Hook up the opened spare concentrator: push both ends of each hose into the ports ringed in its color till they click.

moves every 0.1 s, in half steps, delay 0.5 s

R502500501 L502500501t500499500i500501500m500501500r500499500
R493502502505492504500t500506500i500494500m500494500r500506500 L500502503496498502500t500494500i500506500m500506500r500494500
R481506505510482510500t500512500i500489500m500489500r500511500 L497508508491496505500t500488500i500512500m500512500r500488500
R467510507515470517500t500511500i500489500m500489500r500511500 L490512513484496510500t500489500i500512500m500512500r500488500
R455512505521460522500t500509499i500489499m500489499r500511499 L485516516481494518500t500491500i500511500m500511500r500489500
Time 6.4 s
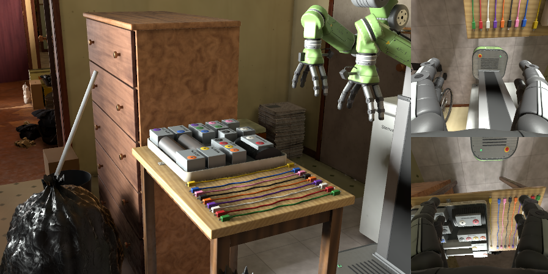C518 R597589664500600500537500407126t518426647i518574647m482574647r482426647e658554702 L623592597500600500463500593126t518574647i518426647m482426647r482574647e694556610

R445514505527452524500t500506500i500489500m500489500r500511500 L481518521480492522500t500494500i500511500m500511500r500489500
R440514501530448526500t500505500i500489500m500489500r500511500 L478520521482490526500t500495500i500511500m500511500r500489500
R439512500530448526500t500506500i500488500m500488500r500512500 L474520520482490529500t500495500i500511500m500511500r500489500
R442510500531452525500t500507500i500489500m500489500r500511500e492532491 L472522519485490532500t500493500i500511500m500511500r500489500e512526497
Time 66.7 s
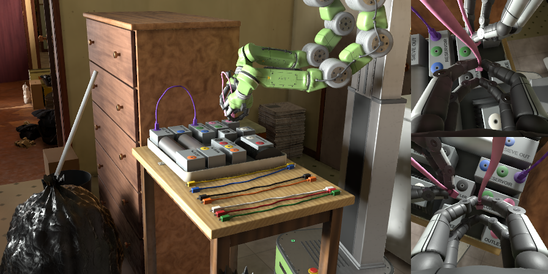C518 R525620712465586463428500569003t519491647i518510647m482505646r482494646e621569752 L530622692485574566597500522002t518509645i518491646m482495646r482505646e616572653

hold
hold
hold
hold
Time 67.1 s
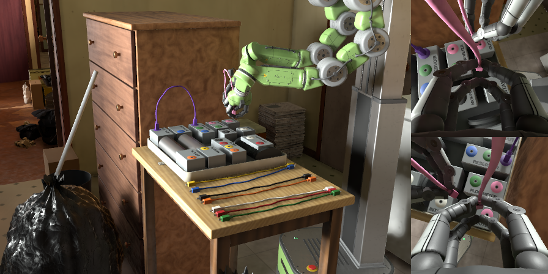C518 R528620722462586465432500573003t519491647i518510647m482505646r482494646e627569757 L531622701489574567599500517002t518509645i518491646m482495646r482505646e615572658

hold
hold
hold
R503494505496506505500 L485494509503504500500
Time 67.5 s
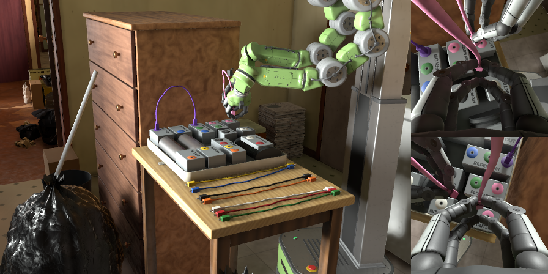C518 R527621720463586465432500573003t519491647i518510647m482505646r482494646e627569757 L530622700489573567599500517002t518509645i518491646m482495646r482505646e615572658

R509490512491512511500 L465488521504510501500
R511488519486520517500 L443482534506516502500
R511488521484524520500 L431480542509520502500
R510486523484526523500t500510496i500485494m500487494r500512494 L424478547510522500500
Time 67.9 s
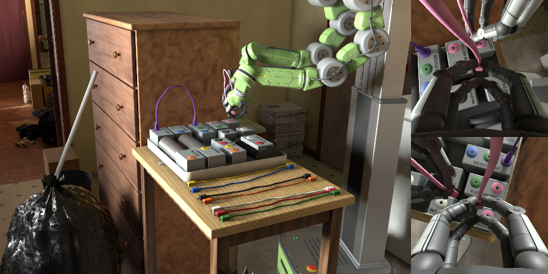C518 R527620721463586465432500573003t519491647i518510647m482505646r482494646e627569757 L530622700489574567599500517002t518509645i518491646m482495646r482505646e615572658

R508484522486526524500 L429478546510522500500
R509486517488524521500t500512494i500483492m500485492r500515492 L442480538507518501500
R510490513492518517500t500514493i500480490m500482490r500517491 L461486527504514501500
R508494506496510512500t500512494i500483492m500485492r500515493 L480492515
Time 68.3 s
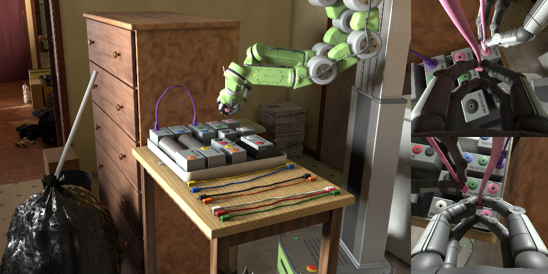C518 R528618723452580464440500580003t519491647i518510647m482505646r482494646e633570758 L522620705494571570600500509002t518509645i518491646m482495646r482505646e606570659

Rt500510496i500485494m500487494r500512495 L495494503502502501500
Rt500509496i500487494m500489495r500511495e500516500 Le498498499
hold
hold
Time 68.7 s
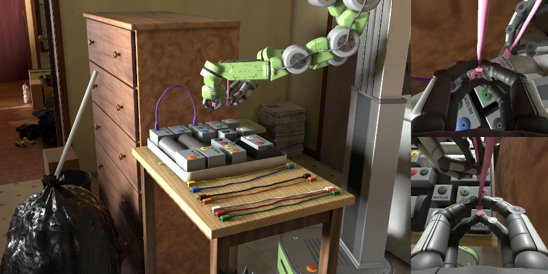C518 R529616727435568467455500589003t519491647i518510647m482505646r482494646e645570759 L509616714505566575600499494002t518509645i518491646m482495646r482505646e583561661

hold
hold
R503520500501500496500e491490498 L503518500494500501500e496488505
R503542500503500492500e486496499 L506540499489500501500e495486503
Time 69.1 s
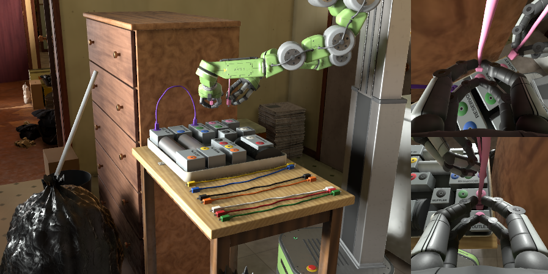C518 R529615728431565468457500590003t519491647i518510647m482505646r482494646e649570760 L507615715506566575600500492002t518509645i518491646m482495646r482505646e578558662

R503554500505500494500e488498499 L504552501486500502500e495500509
R503554500505500494500 L507552501486500502500
R503542500505500494500 L503538500489500501500
R503528500t500510495i500485493m500487494r500513494 L503528500492498501500
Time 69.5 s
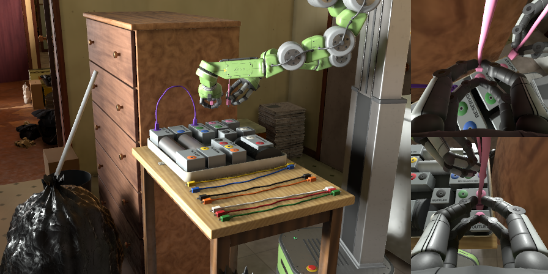C518 R529615728432565468457500590003t519491647i518510647m482505646r482494646e649571760 L507615715506566575600500492002t518509645i518491646m482495646r482505646e578558662

R504518498t500509496i500486494m500488495r500511495 L503518500
R503512500 L504512501
R503510500 L503510500
R503510500501500498500 L501508498497500500500
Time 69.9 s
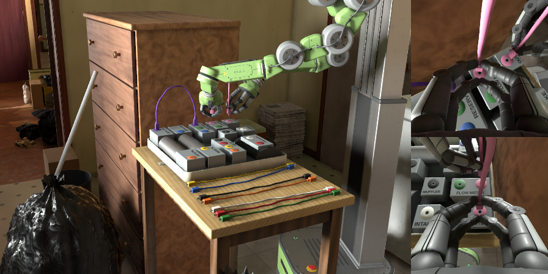C518 R530626728435570470457499590003t519491647i518510647m482505646r482494646e646571760 L507626715506572569600500492002t518509645i518491646m482495646r482505646e577558664

R501506498504500488500 L503504500490500500500
R501502498509500479500 L503500502482500501500
R504500501513500474500t500511495i500484493m500486493r500514493 L503500502478500503500
R506502502513500474500t500513494i500481491m500483491r500516492 L501500498478500503500
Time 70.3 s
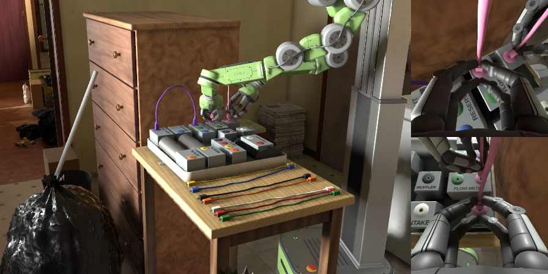C518 R530630728436571470457499590003t519491647i518510647m482505646r482494646e645572760 L508630715505574567600500493002t518509645i518491646m482495646r482505646e577558665

R504504501514500473500t500515493i500479489m500481489r500519490 L503502500476500501500
R503508500513500474500t500516492i500476488m500479488r500521489 L503506500477500500500
R504518501508500481500t499518491i500474486m500477486r500523487 L504518498484500500500
R508530503i500473486m500476486r500525486 L505528497
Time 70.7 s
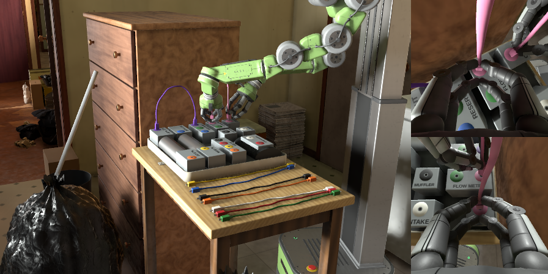C518 R530631728442577473457499590003t519491647i518510647m482505646r482494646e642572759 L508630715505580560600500493002t519509645i518491646m482495646r482505646e577558666

R510538503t499518491 L508536496
R513544503r500524486 L512542494
R514548501 L512546494
R512546501 L508544493
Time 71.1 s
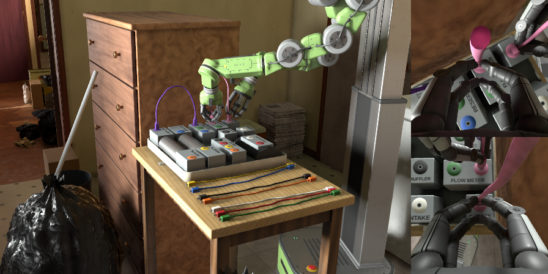C518 R530630728455587480457498590002t519492646i518510646m482504646r482494646e634570758 L507630715504588548600500493002t519509645i518491646m482495646r482505646e578557669

R509548502
R509544502 L508542493
R507530501 L507528495
R506516499 L505514497
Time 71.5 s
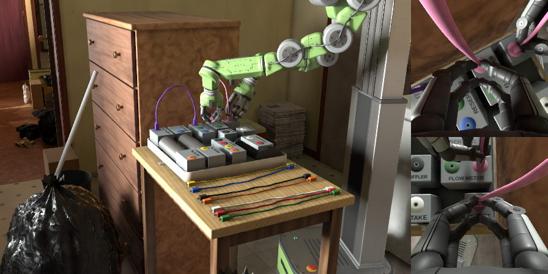C518 R530632729454587480457498590001t519493646i518510646m482504646r482494646e632570758 L507632714502588548600502493002t519508645i518490645m482495646r482505646e577557670

R503504500503498490500 L504502498
R504496498 L503494500
R502496497 L503492500
R502496497
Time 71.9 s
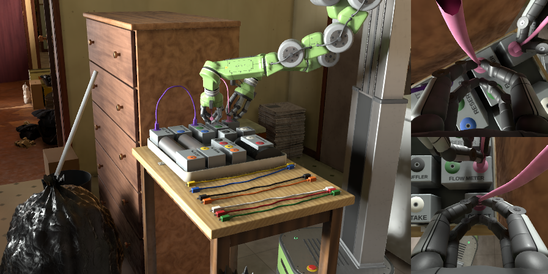C518 R530632729453586480457498590001t519493646i518510646m482504646r482494646e633571758 L507632714501587549600503493002t519508644i518490645m482495646r482505646e577557670

hold
hold
Rt500513494i500480491m500483491r500517491
Rt500508496i500486494m500489495r500511495
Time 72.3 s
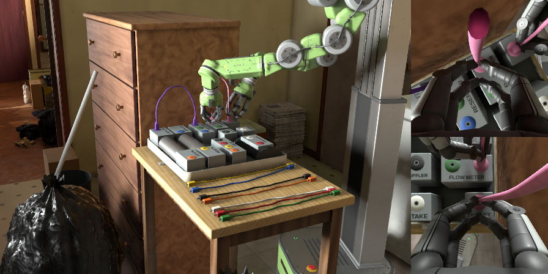C518 R530632729457588481456498590001t519493646i518510646m482504646r482494646e633570758 L507632714504588547600500493002t519509645i518491645m482495646r482505646e578557670

hold
R504498498
hold
hold
hold
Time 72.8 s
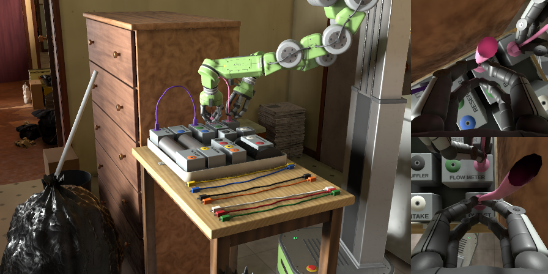C518 R530631728458589481456499590002t519492647i518510647m482504646r482494646e632570758 L507632714504589546600499493002t519509645i518491646m482495646r482505646e579557670

hold
hold
Rt500508496i500488495m500490495r500510495 Lt499486493i500522489m500522487r500478487
R503496500t500502498i500495497m500498498r500502498 L502494497t499494497i500511495m500509494r500490494
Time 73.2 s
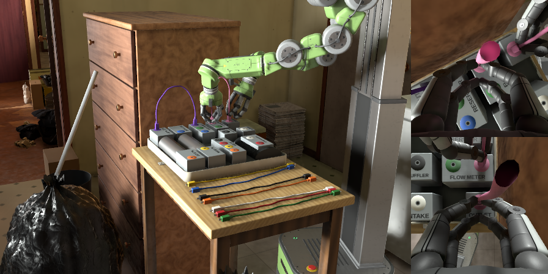C518 R531631728458589481456499590003t519491647i518510647m482505646r482494646e632570758 L507632714504589546600499493002t519509645i518491646m482495646r482505646e579557670

R506496499t500496499i500502499m500507500r500494500 Lt499504500i500498500m500494499r500505499
R507492501t500494500i500505500m500510501r500492501 L502492494t500507501i500493501m500489501r500511500
R516478505498500499500i500505500m500509501r500493501e513502503 L504478482t500507501i500492501r500510501
R530462514497498498500 L506468467499500502500i500494501
R547442522500494497500 L510456449496496502500t500501500i500498500
R557424525502490494500e542480502 L518452438492492501500m500499500
R558416520507480488500e518490499 L535464439483484499500e552512482
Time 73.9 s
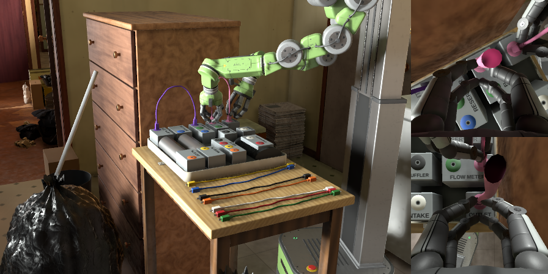C518 R531631728458589481456499590007t518489646i518511646m482508646r482491646e633570758 L507631714504589546600500493005t518511646i518490646m482493645r482507645e579557670

R553424511510472480500i500499500e488494496 L554484451477476497500e567526492
R534452496518466474500 L567506474474470497500
R512476481522464472500 L568518495474468497500
R496494476524460473500 L568528505478468495500
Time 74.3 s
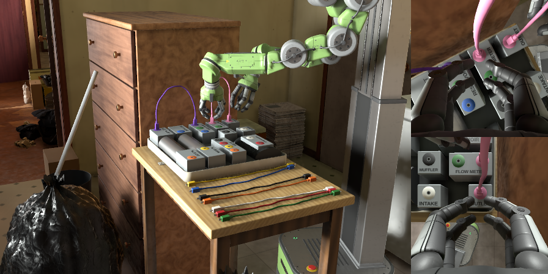C518 R538622732460589479454500589015t518485647i518515646m482515647r482485647e638568759 L508624707502589545600501495017t518517647i518484647m482484647r482515647e582557667

R488496480521458476500 L562524503481470495500
R488494486515464484500 L548514494484476495500
R495490493509472492500 L534504489488484496500
R500492497505484497500 L519498492
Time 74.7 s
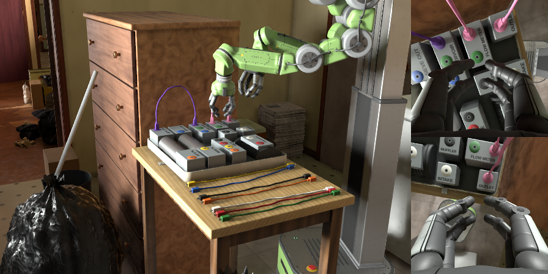C518 R547609733476595481438500578014t518485647i518515646m482515647r482485647e638566758 L519621698496595530599501512016t518516646i518484647m482484647r482516647e595561665

hold
L503500500
R502500501
hold
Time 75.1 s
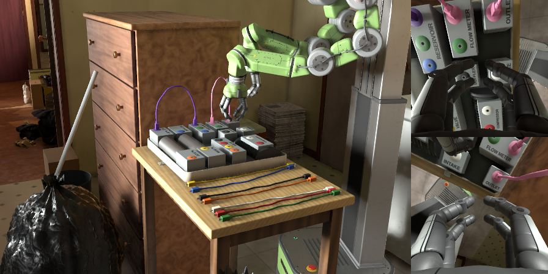C518 R545609730494599490419501559014t518485647i518515646m482515647r482485647e623563756 L529625698494598517595501531016t518516646i518484647m482484647r482516647e607564666

hold
hold
R502500501
hold
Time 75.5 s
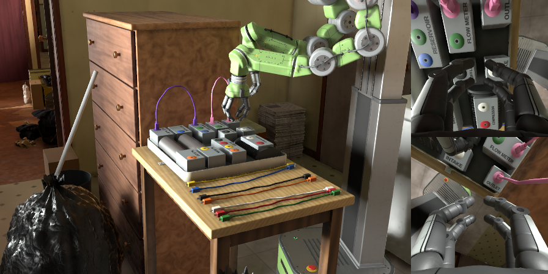C518 R545608730495600492417501555014t518485647i518515646m482515647r482485647e621562755 L531625697495599515595500532016t518516646i518484647m482484647r482516647e608564666

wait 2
B501501502
B502504510
B505509521
B507514533
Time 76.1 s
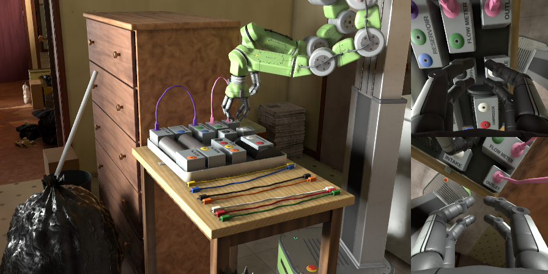C518 R545608730495600492417501555014t518485647i518515646m482515647r482485647e621562755 L531625697495599515595500532016t518516646i518484647m482484647r482516647e608564666

B510518543
B511522552
B513527561
B514530569
B515532576
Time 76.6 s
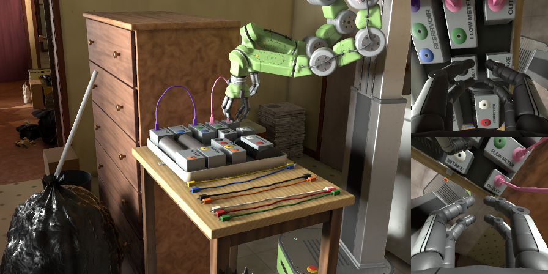C518 R544608726495599491415501553014t518485647i518515646m482515647r482485647e619562753 L531625693494599515594500535016t518516646i518484647m482484647r482516647e609564663

B516534580
B517536583
B517536584
B517536584
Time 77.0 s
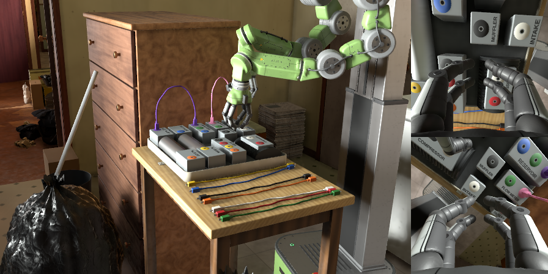C518 R539608701497600491409501541014t518485647i518515646m482515647r482485647e610562738 L531626666492599514588500548016t518516646i518484647m482484647r482516647e612564648

B516535582
B516534580
B515532575
B514529567
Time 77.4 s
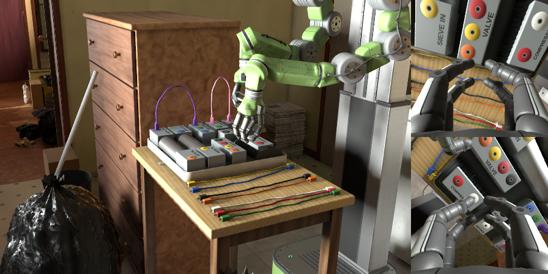C518 R539608662499600490402501519014t518485647i518515646m482515647r482485647e600562714 L539625626489599512575500566016t518516646i518484647m482484647r482516647e622564627

B512526560
B511522551
B509517542
B507512531
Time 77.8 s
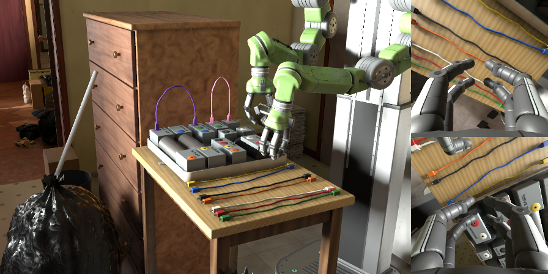C518 R548608621501600491400501495014t518485647i518515646m482515647r482485647e595562687 L557626586487599509557500582016t518516646i518484647m482484647r482516647e638564607

B504508520
hold
hold
hold
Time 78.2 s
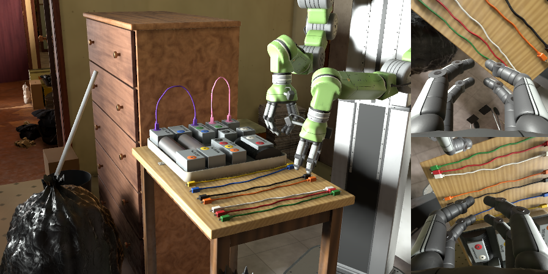C518 R562608593503600491402500478014t518485647i518515646m482515647r482485647e596562666 L576626560485599507542500591016t518516646i518484647m482484647r482516647e652564595

R484498495500494500500 L506504518498490493500 B500500501
R466498481499488502500 L518512532496480486500
R451496472499482502500 L528520545493470479500
R442494470499478502500 L535524553493462474500
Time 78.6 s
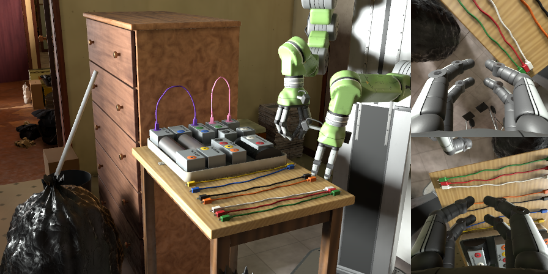C518 R568608584503600491404500472014t518485647i518515646m482515647r482485647e597562659 L584626552485599506536500593016t518516646i518484647m482484647r482516647e658564592

R440492476500474500500 L537528557495458471500
R441492481499474502500 L537528557498458470500
R442494483497474500500 L536526554501458470500
R442494483497474500500 L538528553502456468500
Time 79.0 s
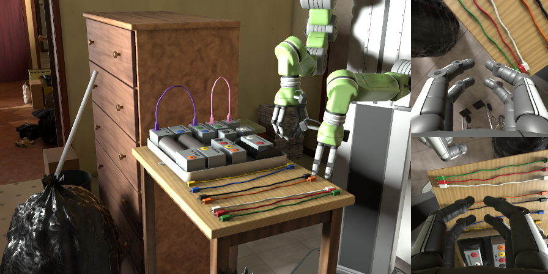C518 R564608583503600491405500468014t518485647i518515646m482515647r482485647e596562656 L586627555489599503530500595016t518516646i518484647m482484647r482516647e658564594

R442494480497474500500 L539528554505456471500
R439496477497474500500 L542528553508456471500
R439498475497474500500 L540528552511458470500
R444498474497478500500 L536530548512464469500
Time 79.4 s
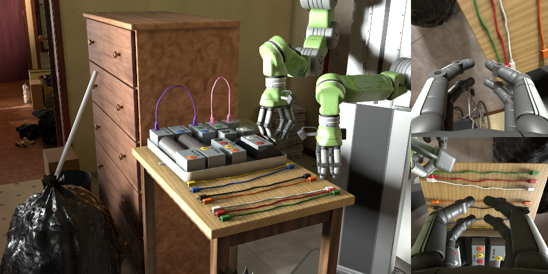C518 R552607577505600492412500452014t518485647i518515646m482515647r482485647e589561647 L593632566508600499502500600016t518516646i518484647m482484647r482516647e658562597

R464498482499486502500 L522532533512476471500
R485498493e490496490 L509528515511488476500e446506478
L502516504508496486500
R503498502500500500500
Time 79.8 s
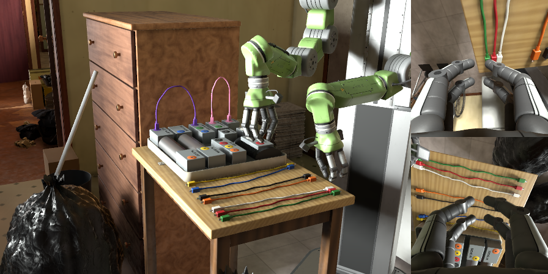C518 R540606573508599491423500437014t518485647i518515646m482515647r482485647e581560639 L602638577528596508472500596016t518516646i518484647m482484647r482516647e654560598

R504496501
hold
L503500500500500500500
hold
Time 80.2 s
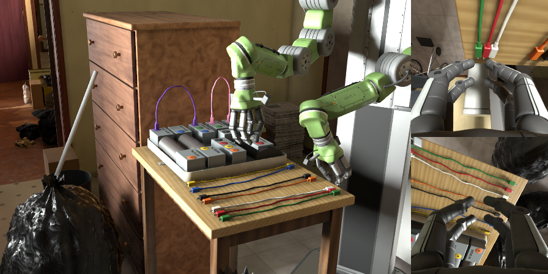C518 R531606569509599491430500428014t518485647i518515646m482515647r482485647e575558633 L607644584545587522455501589016t518516646i518484647m482484647r482516647e645559595

hold
R503498500 L500498500
L502498501
hold
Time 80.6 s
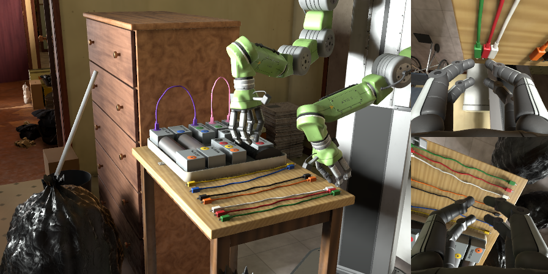C518 R532606569509599492430500428014t518485647i518515646m482515647r482485647e575558633 L607645585546585523455500589016t518516646i518484647m482484647r482516647e644559594

hold
hold
L497504510501502496500
L495510519503504492500
